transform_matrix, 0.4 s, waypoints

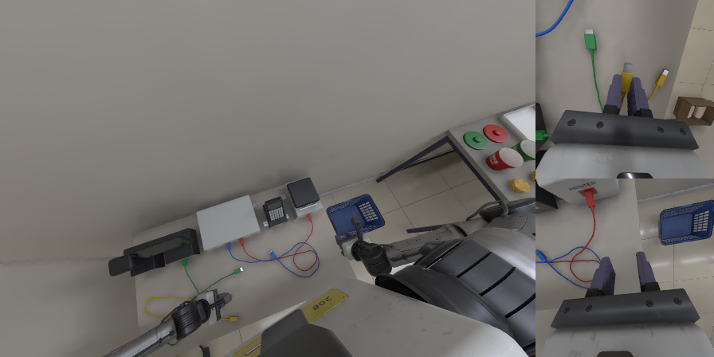R 95 -314 161, 42 -7 -91, -16 -99 0, 36. L 128 220 103, -10 -41 -91, -97 23 0, 14. Camera 209 -26 925, 32 -17 -93, -47 -88 0
right matrix: 0.894 -0.156 0.420 0.095 -0.142 -0.988 -0.066 -0.314 0.425 -0.001 -0.905 0.161; gripper: 0.036
left matrix: -0.206 -0.974 -0.096 0.128 -0.884 0.227 -0.408 0.220 0.419 0.001 -0.908 0.103; gripper: 0.014

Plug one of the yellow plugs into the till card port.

right matrix: 0.894 -0.157 0.420 0.096 -0.142 -0.988 -0.066 -0.314 0.425 0.000 -0.905 0.161
left matrix: 0.214 -0.971 0.101 0.165 -0.880 -0.237 -0.411 0.213 0.423 -0.001 -0.906 0.103; gripper: 0.000
